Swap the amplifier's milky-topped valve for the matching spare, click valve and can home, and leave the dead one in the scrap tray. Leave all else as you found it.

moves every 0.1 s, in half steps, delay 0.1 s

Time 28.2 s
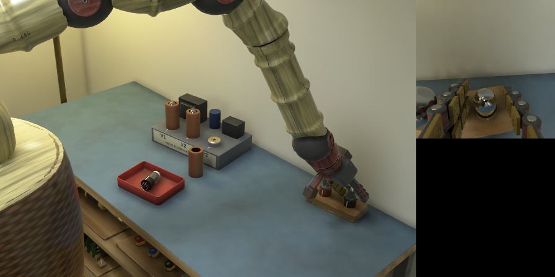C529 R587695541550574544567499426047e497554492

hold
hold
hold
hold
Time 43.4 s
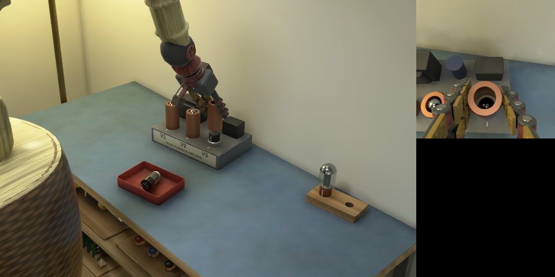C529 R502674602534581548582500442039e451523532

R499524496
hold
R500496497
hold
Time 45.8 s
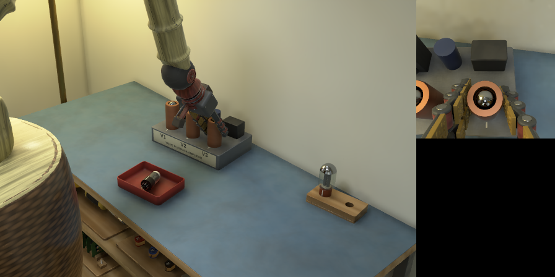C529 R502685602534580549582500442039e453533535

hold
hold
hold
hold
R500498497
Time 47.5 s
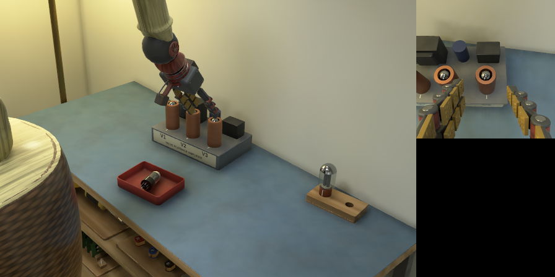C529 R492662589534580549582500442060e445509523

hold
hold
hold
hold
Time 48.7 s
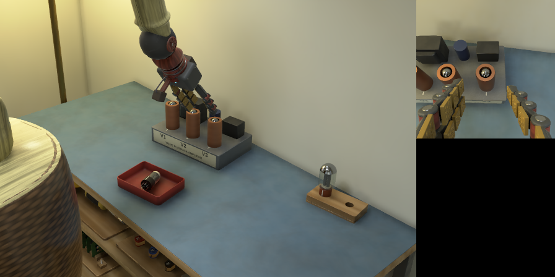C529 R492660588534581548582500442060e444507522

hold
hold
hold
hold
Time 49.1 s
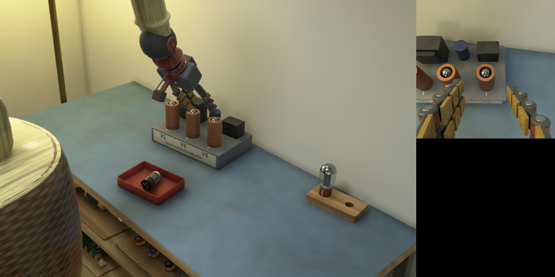C529 R492660588534581548582500442060e444507522

done
